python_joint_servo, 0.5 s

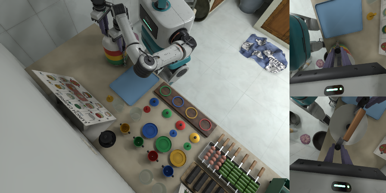R joints 133 42 -110 118 122 -85 126, 357 -163 187, 0 0 -100, 84 54 0, 25. L joints 108 16 -80 110 -68 97 -159, 318 10 188, 0 0 -100, 97 23 0, 24. Torso joints 278. Base. Camera 568 676 1045, -23 -34 -91, -88 48 4
right.servo_j([2.315, 0.740, -1.928, 2.062, 2.121, -1.486, 2.203])
right.gripper.move(0.025)
left.servo_j([1.887, 0.275, -1.397, 1.922, -1.191, 1.699, -2.777])
left.gripper.move(0.024)
torso.move(0.278)
base.move(0.000, 0.000, 0.000)

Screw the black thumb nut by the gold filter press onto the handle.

right.servo_j([2.280, 0.750, -1.887, 2.064, 2.103, -1.509, 2.022])
right.gripper.move(0.040)
left.servo_j([1.921, 0.280, -1.432, 1.924, -1.171, 1.666, -2.493])
left.gripper.move(0.039)
